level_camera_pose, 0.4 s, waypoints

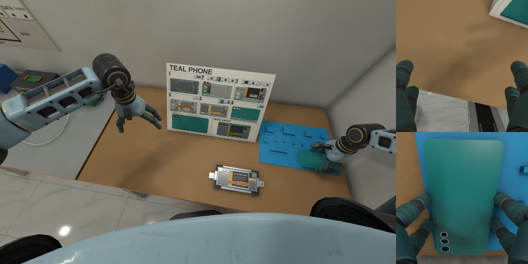R 517 646 247, 1 100 0, 17 0 99, 72, tips 19 -43 131, 19 45 131, -19 44 131, -19 -44 131. L -206 476 319, 0 100 0, 99 0 11, 112, tips 19 66 131, 19 -66 131, -19 -66 131, -19 66 131. Base. Camera 664, 0 86 51, 100 0 0
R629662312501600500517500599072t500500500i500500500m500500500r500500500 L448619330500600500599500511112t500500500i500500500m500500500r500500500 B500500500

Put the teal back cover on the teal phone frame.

R629660312501600500517500599056t500509499i500486499m500486499r500514499
